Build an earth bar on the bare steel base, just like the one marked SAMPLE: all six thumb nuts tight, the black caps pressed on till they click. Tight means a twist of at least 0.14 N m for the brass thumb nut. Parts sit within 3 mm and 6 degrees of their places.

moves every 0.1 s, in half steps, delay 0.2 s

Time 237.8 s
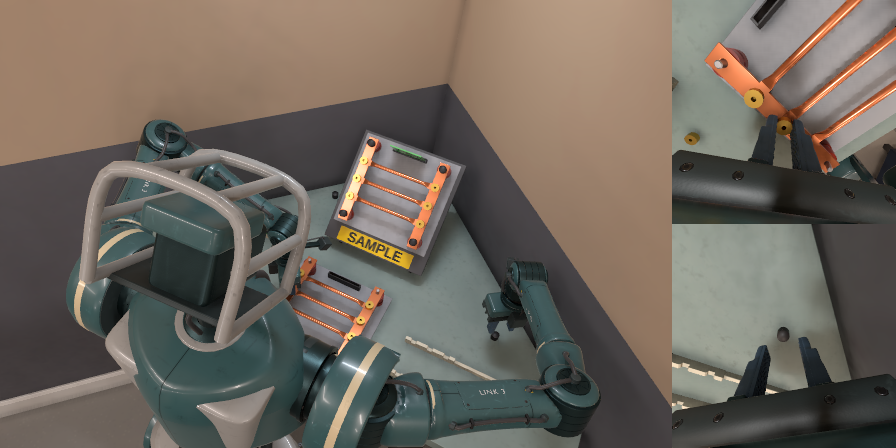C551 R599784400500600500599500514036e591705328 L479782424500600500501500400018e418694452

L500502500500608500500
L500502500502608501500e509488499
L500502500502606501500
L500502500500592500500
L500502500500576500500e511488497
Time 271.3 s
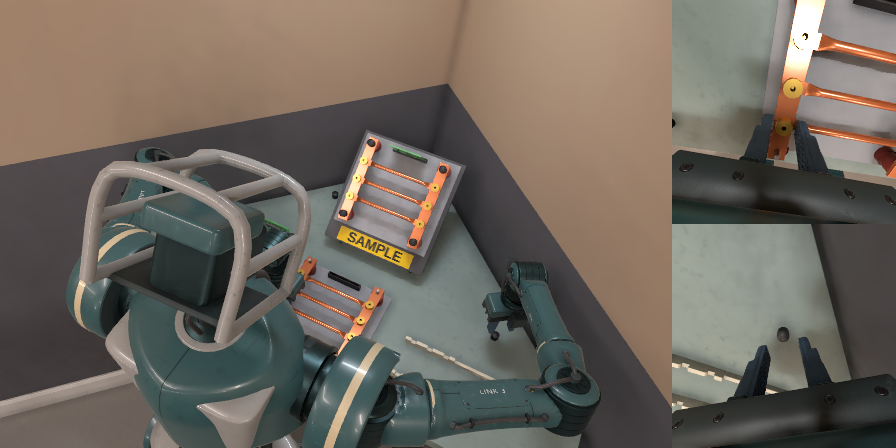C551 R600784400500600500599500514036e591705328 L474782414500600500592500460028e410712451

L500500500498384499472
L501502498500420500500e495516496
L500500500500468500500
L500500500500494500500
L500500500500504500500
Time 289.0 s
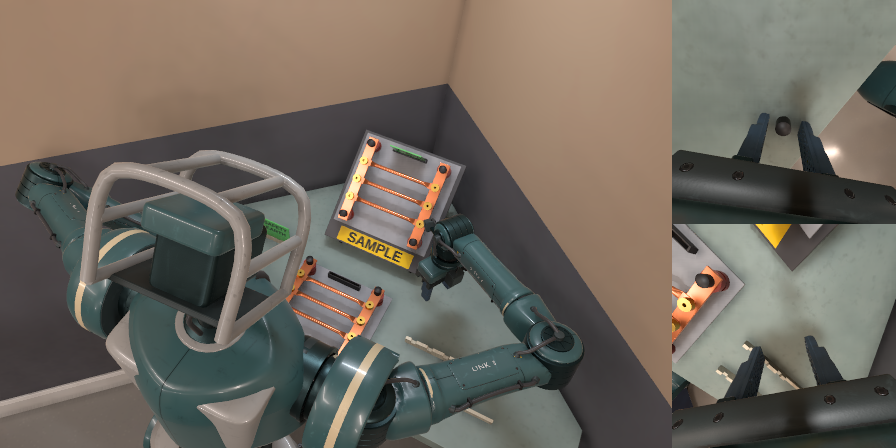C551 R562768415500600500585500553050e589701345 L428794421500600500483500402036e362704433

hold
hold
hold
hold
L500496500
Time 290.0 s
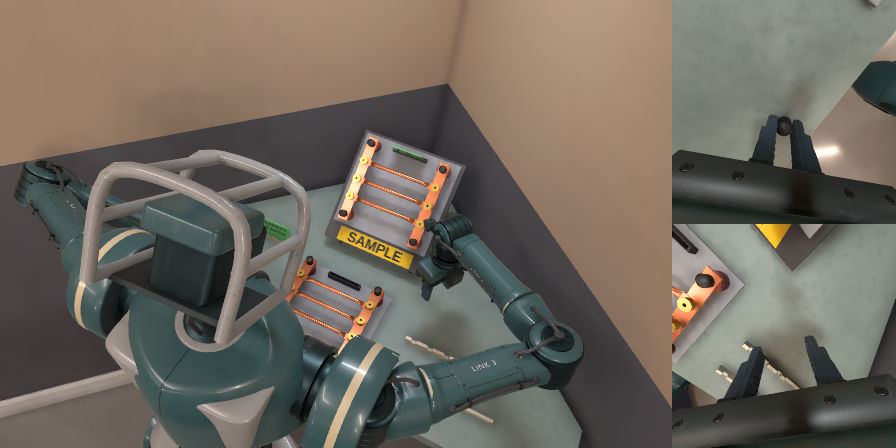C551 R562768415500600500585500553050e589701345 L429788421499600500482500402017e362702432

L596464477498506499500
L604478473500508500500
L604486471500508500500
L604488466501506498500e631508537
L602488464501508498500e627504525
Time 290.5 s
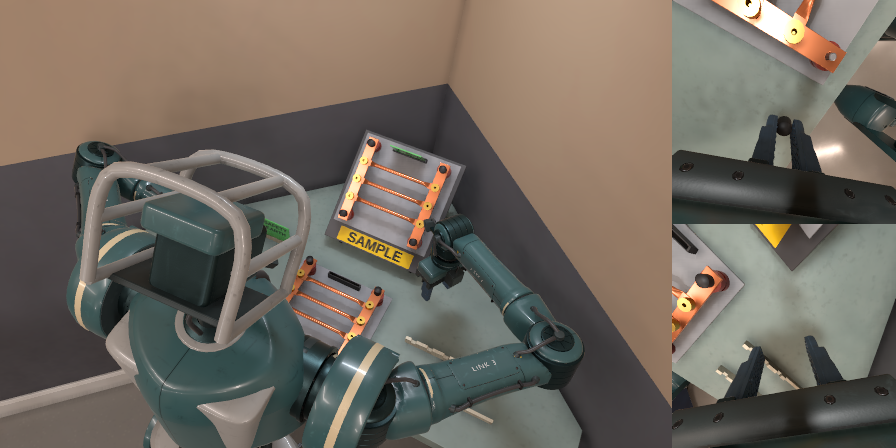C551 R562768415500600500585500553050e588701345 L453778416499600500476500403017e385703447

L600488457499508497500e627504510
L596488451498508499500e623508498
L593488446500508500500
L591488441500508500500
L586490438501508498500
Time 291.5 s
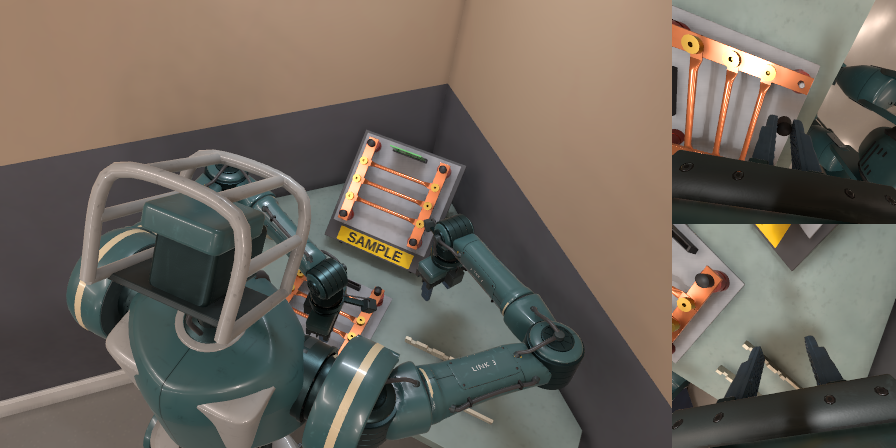C551 R562768415500600500585500553050e588701345 L502773388499600500464499407017e449708443

L517512487
hold
L500500500
hold
hold
L499504502e502492501
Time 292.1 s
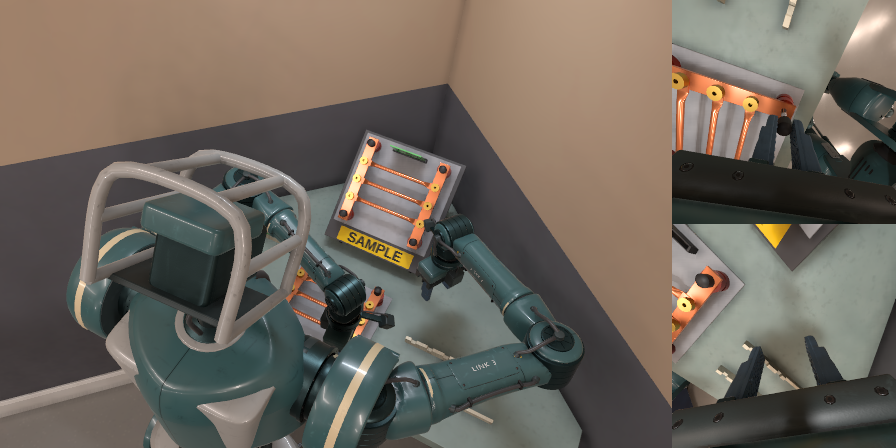C551 R562768415500600500585500553050e588701345 L509774382500600500463500407017e458710437

L499510502e503498499
L500512500
L500512500
L500512500
L500512500
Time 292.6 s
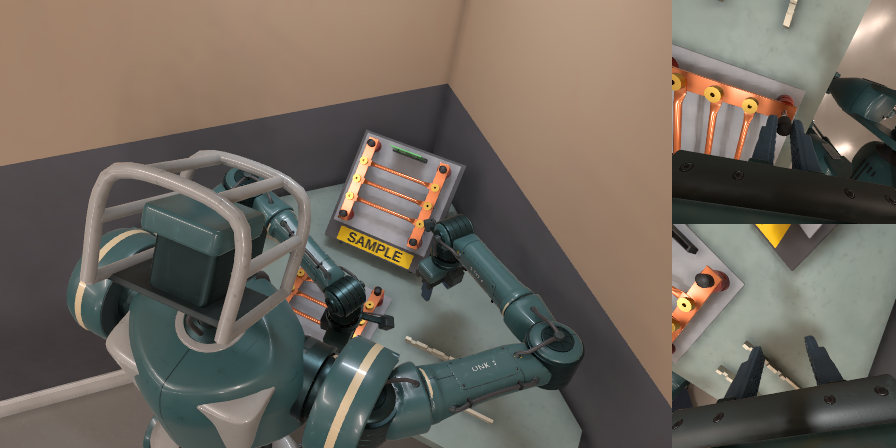C551 R562768415500600500585500553050e589701345 L509776382500600500463500407017e458710437

L500512500
L500512500
L500510500
L500510500
L500512500
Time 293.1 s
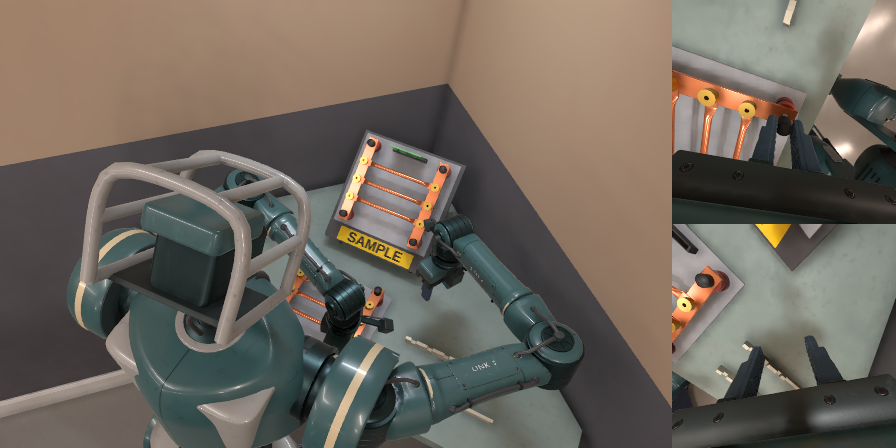C551 R562768415500600500585500553050e589701345 L509780382500600500463500407017e458712436

L500512500
L500512500
L498512499
L498512499
L499512502
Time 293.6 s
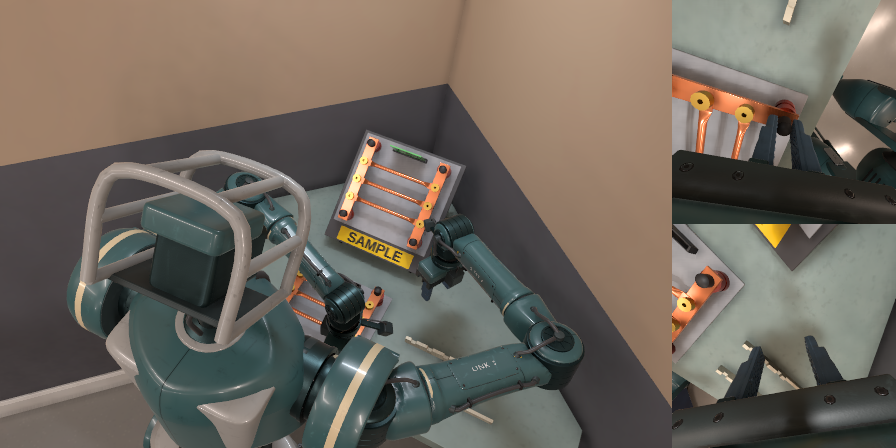C551 R562768415500600500585500553050e589701345 L509783382500600500463500407017e458713436

hold
hold
L497504501
L497500501500500500514
L497500501499500502513
hold
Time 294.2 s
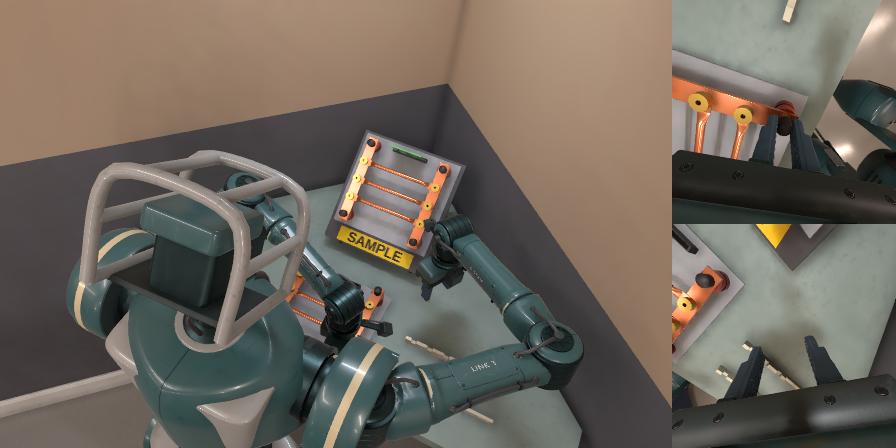C551 R562768414500600500585500553050e589701345 L509783382500600500463500407017e458714436

L500500500500500500500
L500496500
L497480501
L489462507500500500506
L464460526
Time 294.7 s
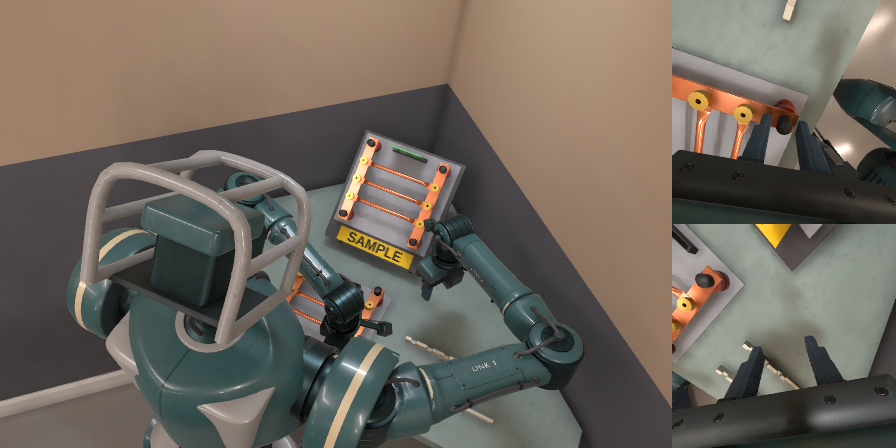C551 R562768415500600500585500553050e589701345 L509782382500600499463499407030e458714436

L437470545
L419482556e417474549
L414494558
L411500561
L411504561
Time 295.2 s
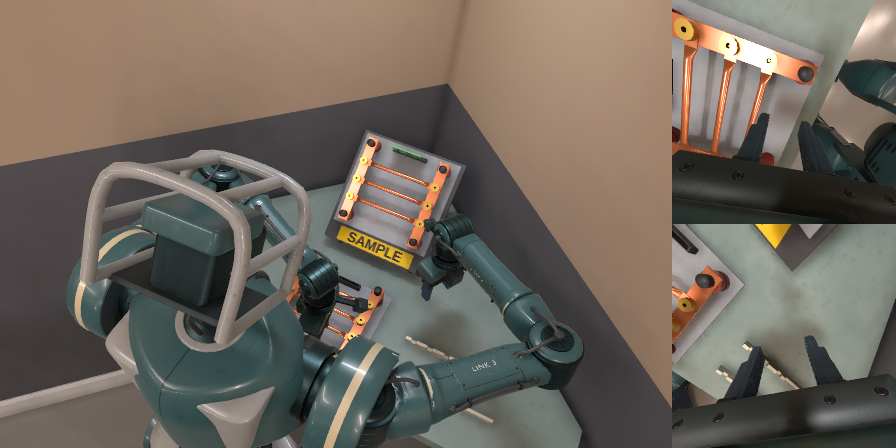C551 R562768415500600500585500553050e589701345 L494774392500600499463500407036e445708445

L411506559502500501500
L410508557
L408506556
L407506554e377476491
L405506551
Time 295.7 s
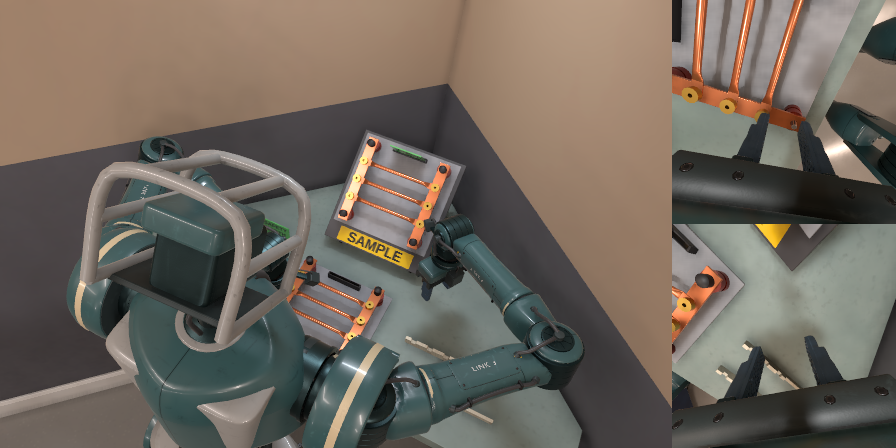C551 R562768415500600500585500553050e589701345 L470776408500600500463500407036e414704452

L404506549
L401506545
L400506541
L401506539
L398506536
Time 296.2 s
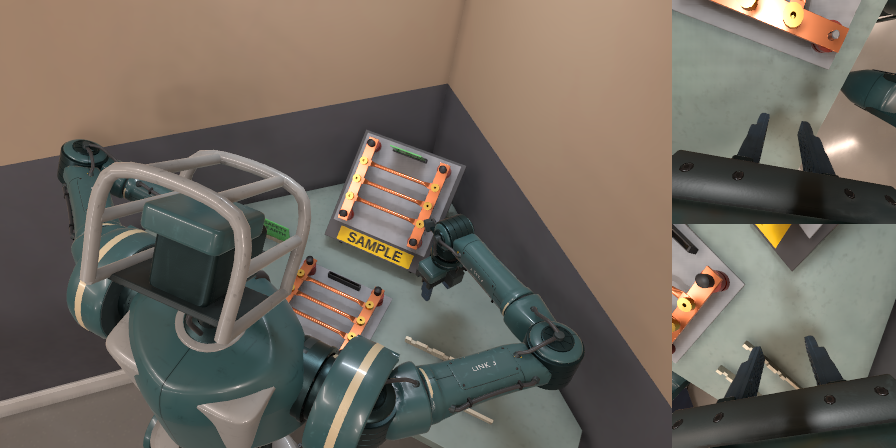C551 R562768415500600500585500553050e589701345 L444777421500600500463500407036e379700444

L396508534
L396508534
L397508532
L398508530
L402512529e458498409
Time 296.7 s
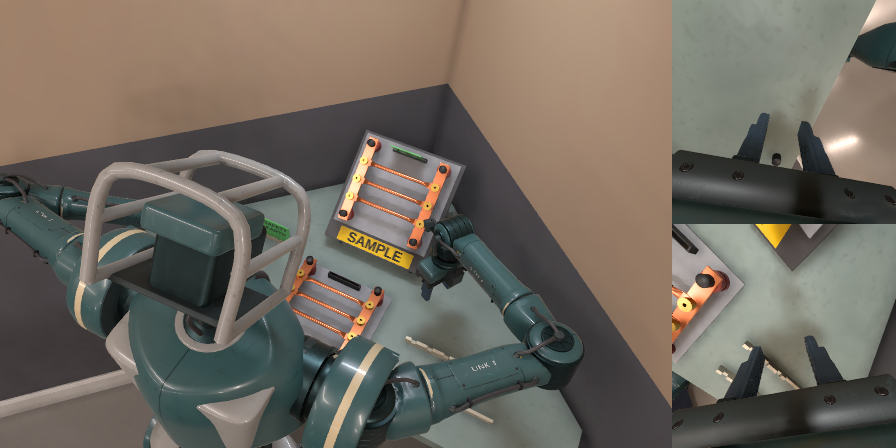C551 R562768415500600500585500553050e589701345 L417779431501600500463500407036e350698419

L412516526501502503500e471502427
L434518521
L458518514
L479510506
hold
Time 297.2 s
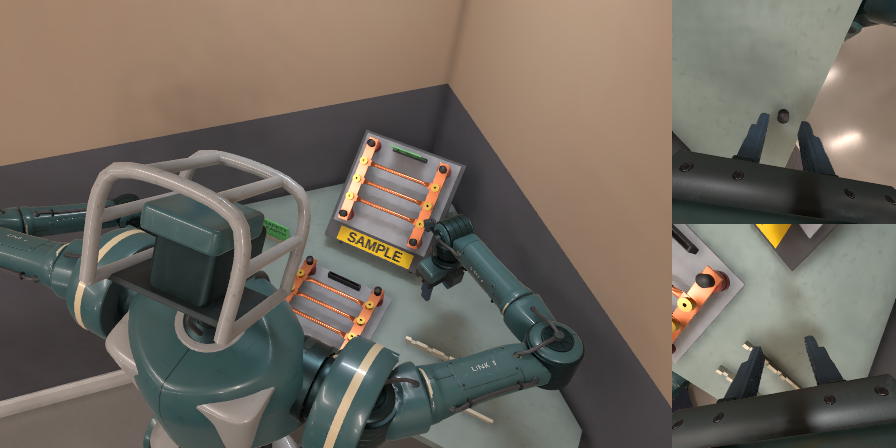C551 R562768414500600500585500553050e589701345 L395783437500600500462500407036e339697398

L500500500
hold
L502502501
L502514501
L500528500
L500534500
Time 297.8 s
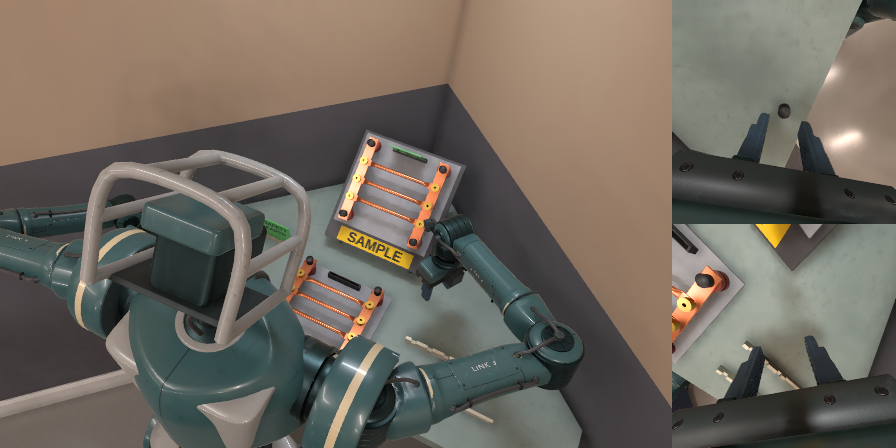C551 R562768415500600500585500553050e589701345 L394784438500600500462500407036e339697397

L500536500
L500532500
L500524500500500500464
L500514500
hold
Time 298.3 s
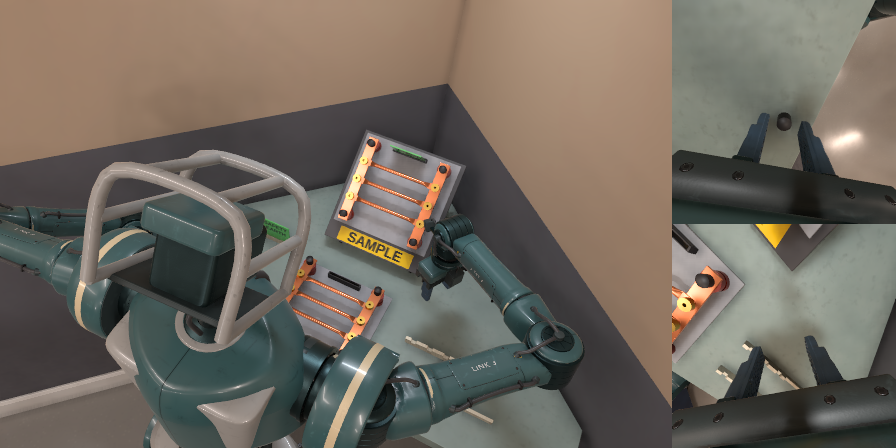C551 R562768415500600500585500553050e589701345 L394792438500600500462500407036e341697403

hold
hold
hold
L502496501
L507480498500506500500
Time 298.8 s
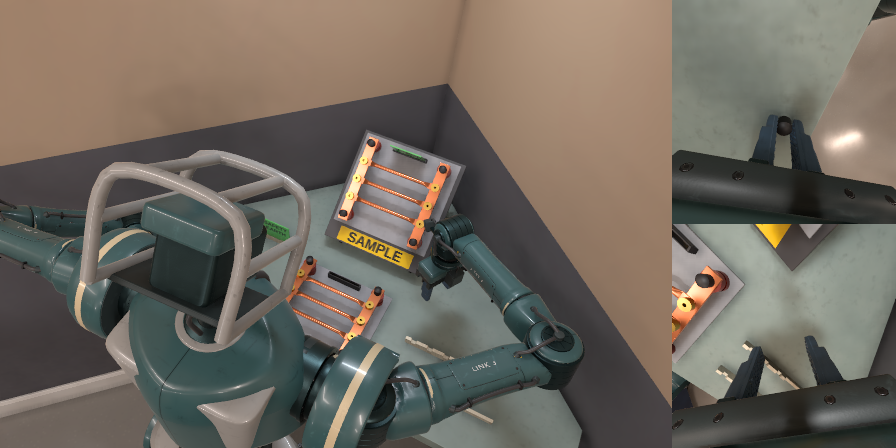C551 R562768415500600500585500553050e589701345 L394794438500600500462500407017e342697404

L518462497500514500500
L545454492500526500500
L576456487500538500500
L596464483500548500500
L603472481498556499500
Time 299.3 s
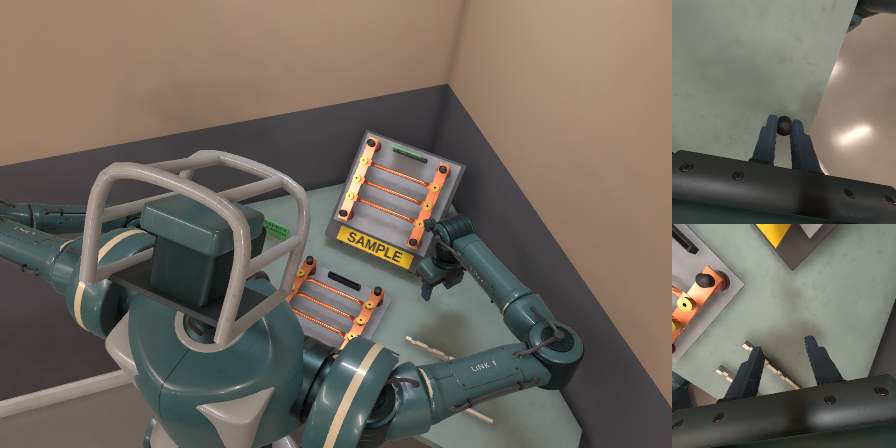C551 R562768414500600500585500553050e589701345 L401786436500600500449500414017e341697404

L604478477498562499500
L604482473500568500500
L602482464500572500500e585502595
L600482459500574500500e597496590
L598480452500574500500e607494583
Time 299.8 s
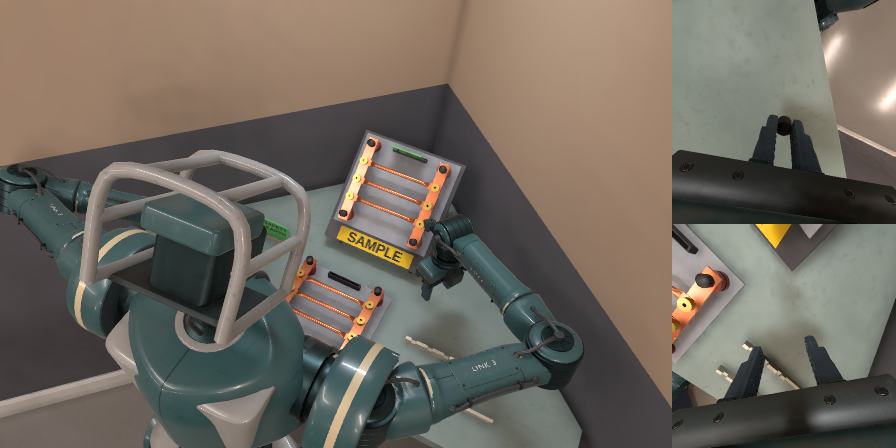C551 R562768415500600500585500553050e588701345 L428779430499600500411500455017e355699426

L593480446500570500500e615494573
L589482439498564499500
L586484436498558499500
L582486436499550497500
L576492441499542497500
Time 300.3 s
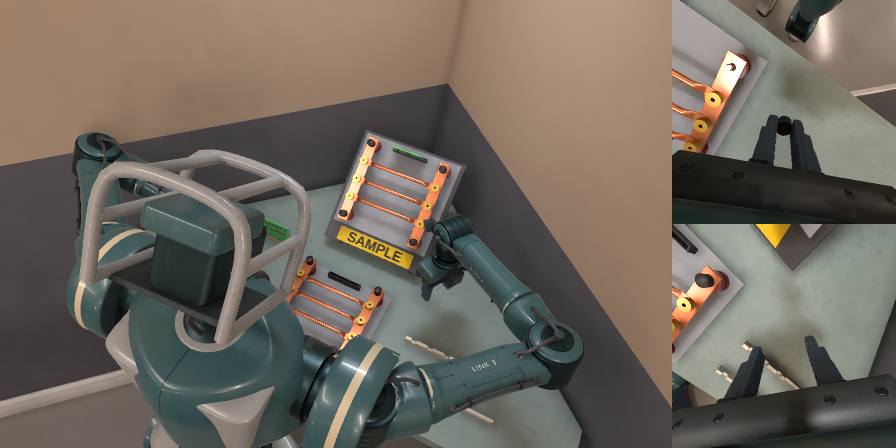C551 R562768415500600500585500553050e588701345 L453774416499600500402499518017e386698447

L557502455500530500500
L534510473500520500500
L516508489
hold
hold
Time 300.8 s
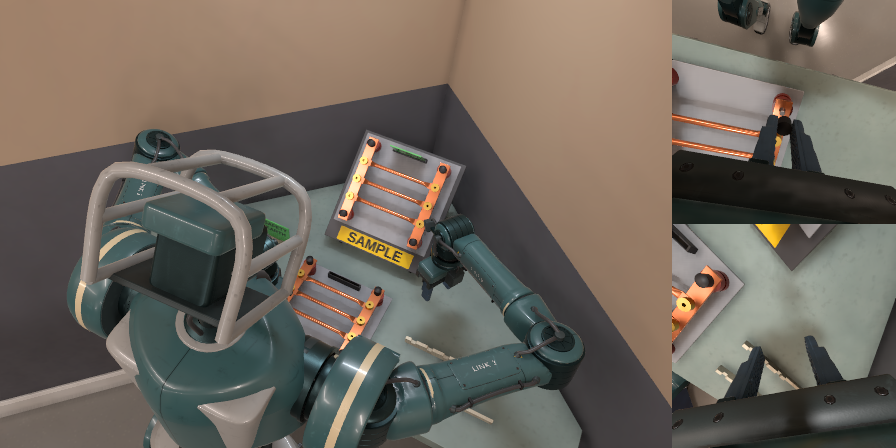C551 R562768415500600500585500553050e588701345 L468774404500600500412500547017e413700452

hold
L500504500
L500508500
L500510500
L500512500
L500512500
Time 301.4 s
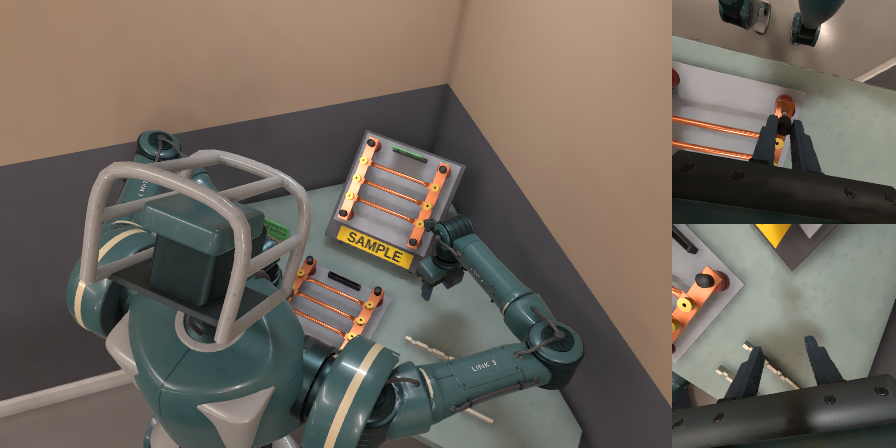C551 R562768415500600500585500553050e589701345 L468775404500600500412500547017e414701452

L500512500
L499512502
L500512500
L500512500
L500512500
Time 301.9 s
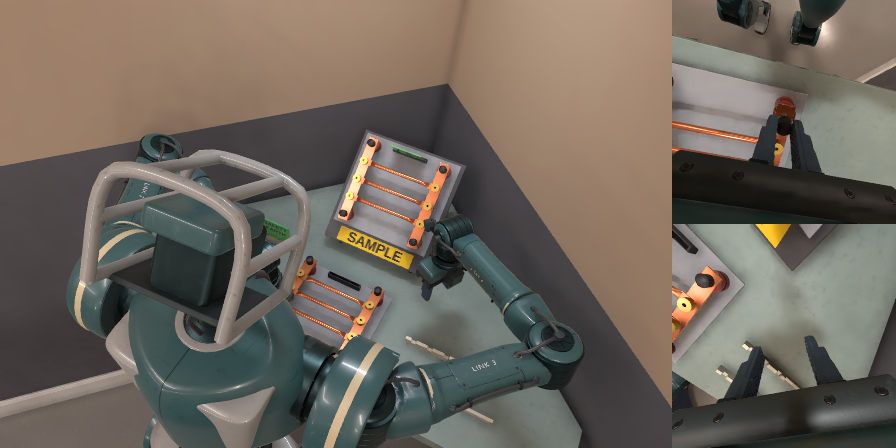C551 R562768415500600500585500553050e589701345 L468778404500600500412500547017e414703452

L500510500
L500510500
L500512500
L500512500
L500512500
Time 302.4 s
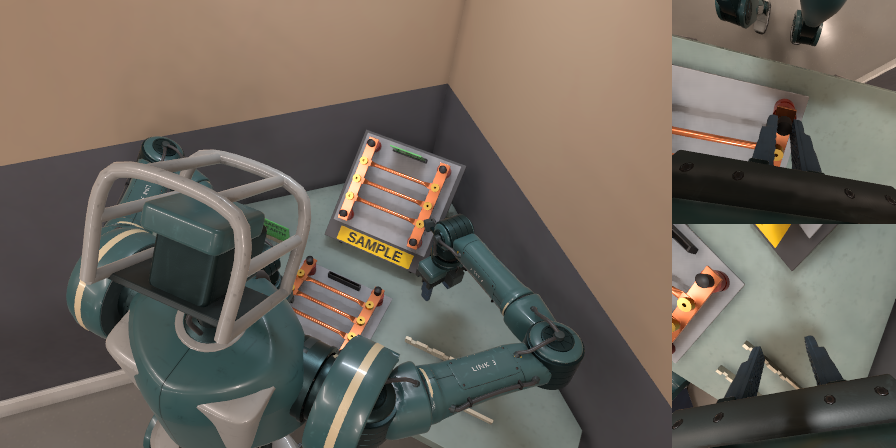C551 R562768415500600500585500553050e589701345 L468781404500600500412500547017e414705452

L500512500
L500514500
L500512500
hold
hold
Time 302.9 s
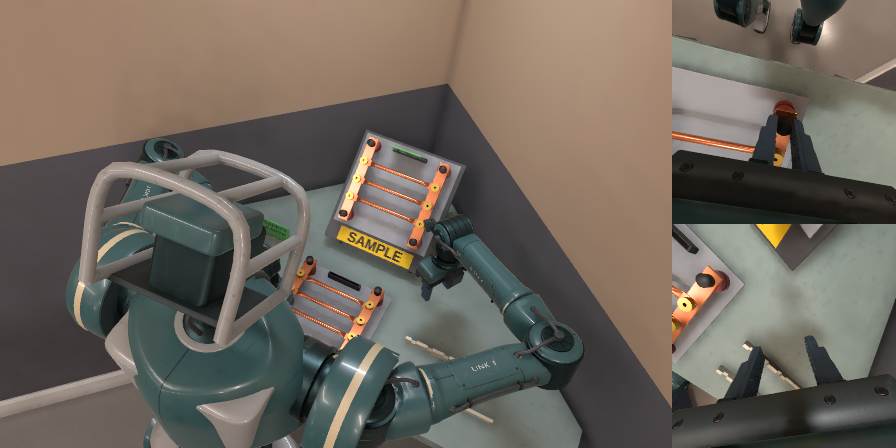C551 R562768414500600500585500553050e588700345 L468783404500600500412500547017e415706452

L500506500
L500502500500500500514
L500500500500500500513
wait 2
L500496500
L499480502500496500500
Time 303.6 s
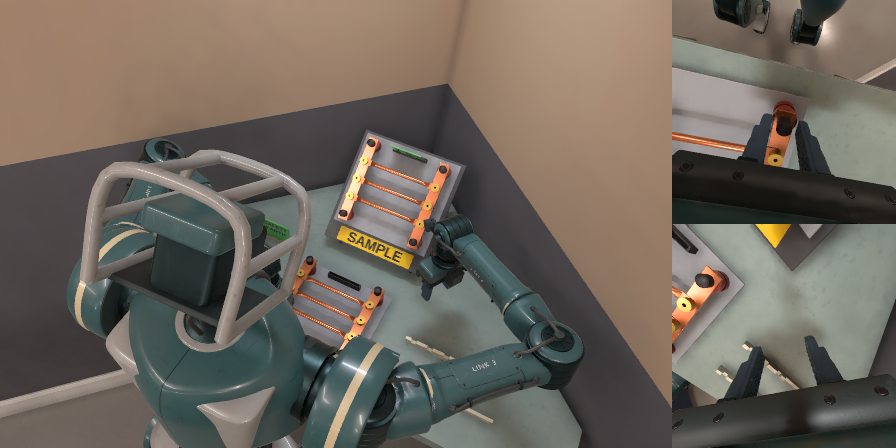C551 R562768415500600500585500553050e589701345 L468783404500600500412500547030e415706452

L501464511500490500494
L500458538500476500500e472462503
L499458567500460500500
L499466588498446499500
L497476598498436499500
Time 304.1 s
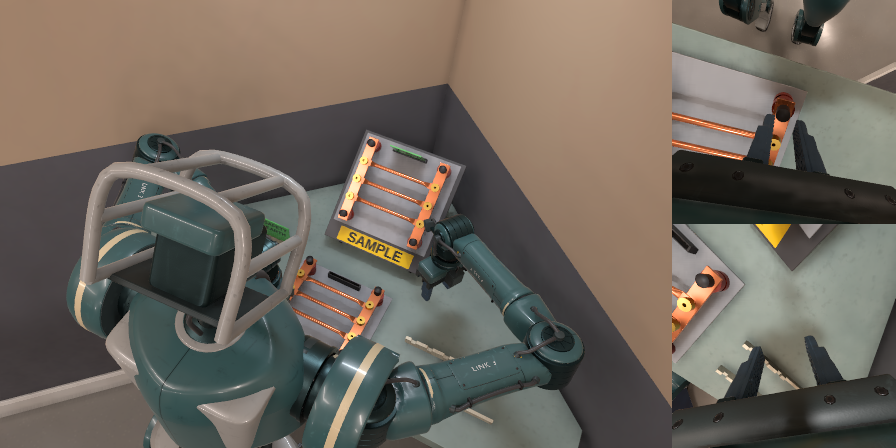C551 R562768414500600500585500553050e589701345 L468777407500600500408500539024e412701452

L497482600500426500500
L499484601502420501500
L499488599500420500500
L499490601500418500500e482492496
L497492600500422500500
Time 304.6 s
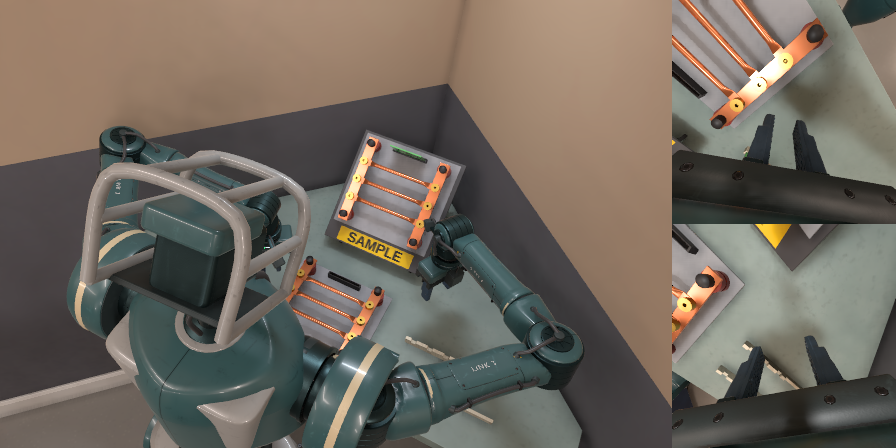C551 R562768415500600500585500553050e589701345 L468770433500600500402500478024e397697451

L499494601502430501500
L499498594502442501500
L499500586500454500500
L498506563501468498500
L500512540503480499500
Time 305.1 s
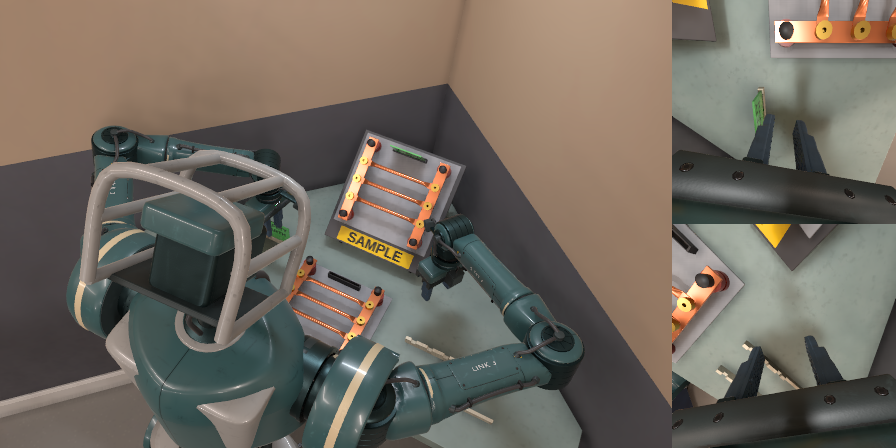C551 R562768415500600500585500553050e589701345 L468768459500600500438500422024e395696450

L500508519502490501500
hold
L500500500
hold
L500504500
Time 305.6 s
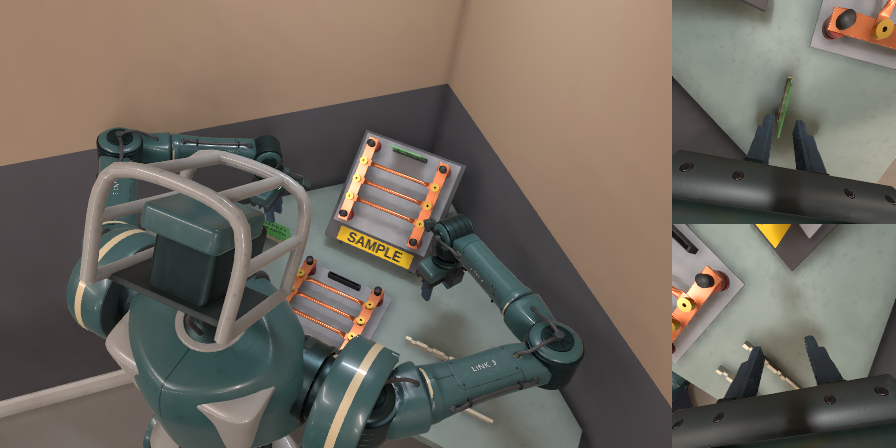C551 R562768415500600500585500553050e589701345 L467770469500600500453500412024e397698451

L500518500
L500532500e502506501
L501540498
L501538498
L500534500
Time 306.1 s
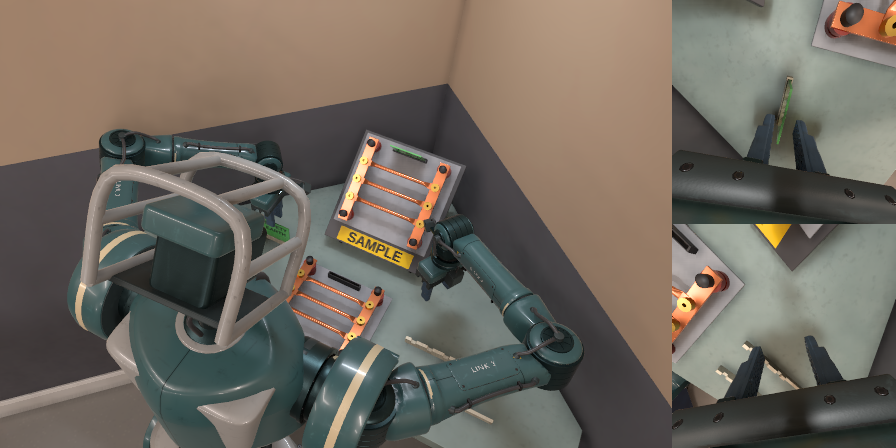C551 R562768414500600500585500553050e589701345 L467775469500600500453500412024e397699451

L498530499
L500518500
hold
hold
L500498500500500500476
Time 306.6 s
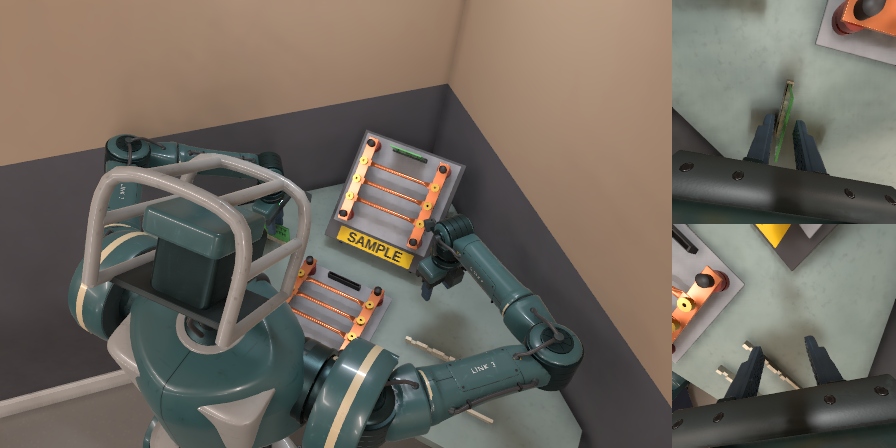C551 R562768415500600500585500553050e589702344 L467782469500600500453500412024e399702451

hold
hold
hold
hold
hold
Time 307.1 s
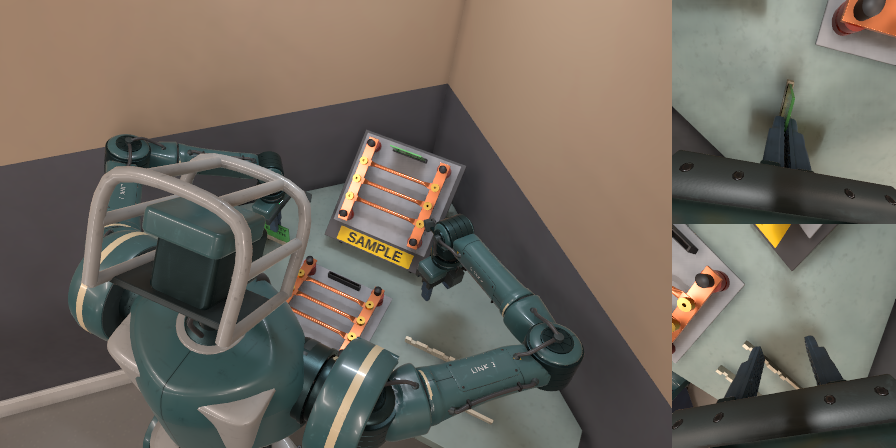C551 R562768415500600500585500553050e589702345 L467782469500600500453500412003e399702451

L500498500
L500480500
L504460499
L526448492
L552446483
L580460474500500500500e566480509
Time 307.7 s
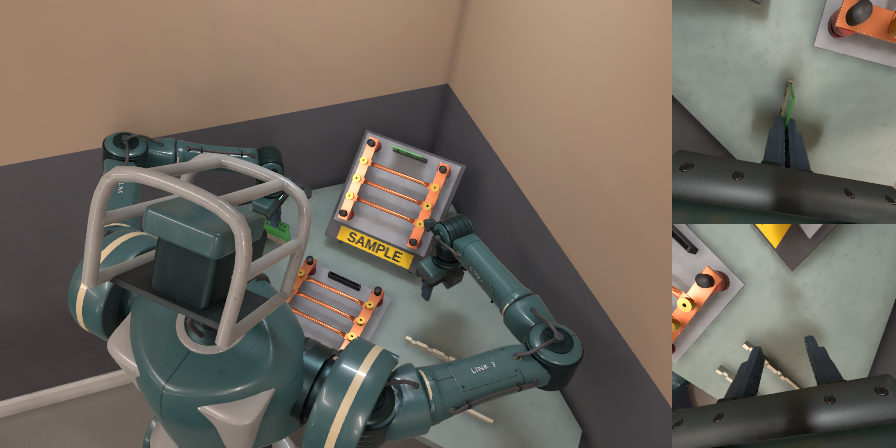C551 R562768415500600500585500553050e589702345 L468776469500600500453500412002e398701451

L597480467
L602492453
L596498443
L586496431
L577496420e571496489
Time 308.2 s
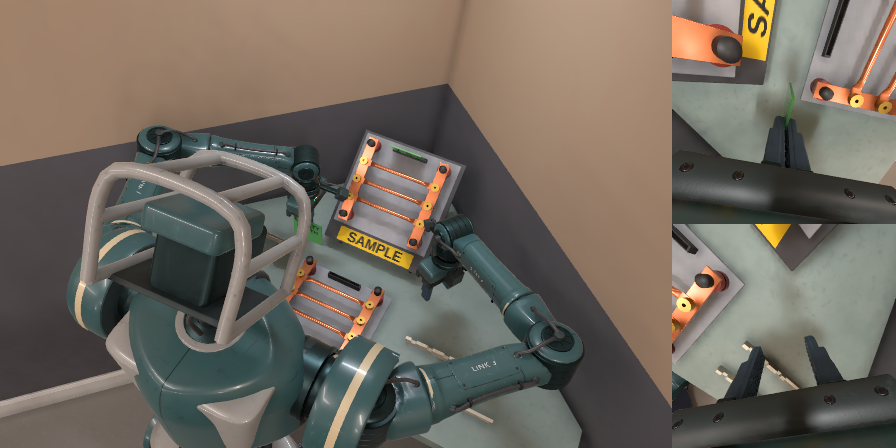C551 R562768415500600500585500553050e588701345 L491769459500600500453500412002e416698453

L566498414e563498487
L556504419e562502484
L539514439
L523518463
L510512482
